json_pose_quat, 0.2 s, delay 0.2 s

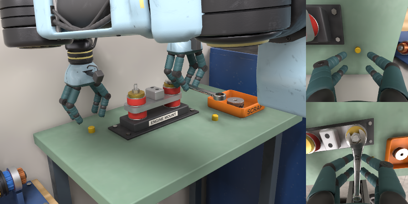R 432 -57 107, -3 0 -100, -12 -99 0, 13, tips 19 -14 131, 19 16 131, -19 14 130, -19 -13 131. L 573 158 45, 0 0 -100, 1 100 0, 45, tips 19 31 131, 19 -31 131, -19 -31 131, -19 30 131. Base. Camera -119 495 346, 73 -59 -35, -64 -77 -4
{"right": {"position": [0.432, -0.057, 0.107], "rotation": [0.000, 0.998, -0.062, -0.015], "gripper": 0.013, "thumb": [0.019, -0.014, 0.131], "index": [0.019, 0.016, 0.131], "middle": [-0.019, 0.014, 0.130], "ring": [-0.019, -0.013, 0.131]}, "left": {"position": [0.573, 0.158, 0.045], "rotation": [0.001, -0.007, -1.000, -0.002], "gripper": 0.045, "thumb": [0.019, 0.031, 0.131], "index": [0.019, -0.031, 0.131], "middle": [-0.019, -0.031, 0.131], "ring": [-0.019, 0.030, 0.131]}, "base": [0.000, 0.000, 0.000]}

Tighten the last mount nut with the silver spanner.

{"right": {"position": [0.434, -0.047, 0.108], "rotation": [-0.002, 0.993, -0.118, -0.014], "gripper": 0.000, "thumb": [0.019, 0.007, 0.121], "index": [0.019, -0.018, 0.110], "middle": [-0.019, -0.018, 0.110], "ring": [-0.019, 0.018, 0.112]}, "left": {"position": [0.573, 0.159, 0.045], "rotation": [0.001, -0.007, -1.000, -0.001]}}
